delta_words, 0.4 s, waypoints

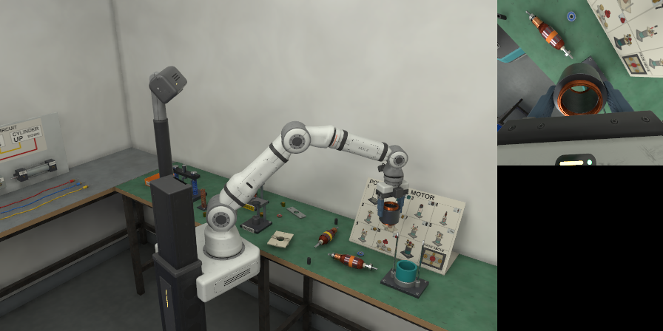R 514 817 1483, 0 100 0, 95 0 31, 74. Base. Camera 1899, -1 38 92, 100 3 0

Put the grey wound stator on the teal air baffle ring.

R right 56 up 10 near 66 cw 6 close 10 B500500500
